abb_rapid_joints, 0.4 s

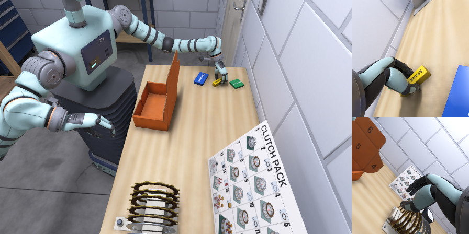R joints 6 72 38 125 114 -84 28, 421 -360 268, 33 17 -93, 83 42 37, 26, tips 13 20 104, 18 59 105, 4 59 105. L joints 42 36 -4 79 75 -90 9, 613 303 17, 0 0 -100, -89 47 0, 19, tips 12 -21 104, 18 -52 106, 3 -53 105. Torso joints 230. Base. Camera 751 -576 745, -27 58 -77, 91 41 -1
T_ROB_R: MoveAbsJ [6.1,72.0,37.9,124.7,114.2,-83.8,28.1], vmax, fine, tool0;
T_ROB_R: g_MoveTo 26.1;
T_ROB_R: Set_thumb [12.5,20.1,104.2];
T_ROB_R: Set_index [17.7,58.7,105.3];
T_ROB_R: Set_middle [3.7,58.9,105.4];
T_ROB_L: MoveAbsJ [42.4,36.0,-3.8,78.8,75.5,-90.1,8.7], vmax, fine, tool0;
T_ROB_L: g_MoveTo 18.6;
T_ROB_L: Set_thumb [12.4,-21.3,104.4];
T_ROB_L: Set_index [17.7,-52.0,105.7];
T_ROB_L: Set_middle [3.2,-53.0,105.3];
Set_torso [229.7];
Set_base [0.0,0.0,0.0];

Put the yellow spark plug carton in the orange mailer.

T_ROB_R: MoveAbsJ [6.1,72.0,38.0,124.8,114.3,-83.8,28.1], vmax, fine, tool0;
T_ROB_R: g_MoveTo 25.7;
T_ROB_R: Set_thumb [12.1,20.4,104.6];
T_ROB_R: Set_index [17.7,58.8,105.3];
T_ROB_R: Set_middle [3.2,58.6,105.4];
T_ROB_L: MoveAbsJ [45.5,38.8,-3.8,81.6,80.1,-96.4,14.7], vmax, fine, tool0;
T_ROB_L: g_MoveTo 4.1;
T_ROB_L: Set_thumb [13.4,-31.2,101.7];
T_ROB_L: Set_index [17.2,-44.2,103.4];
T_ROB_L: Set_middle [3.3,-49.6,104.2];
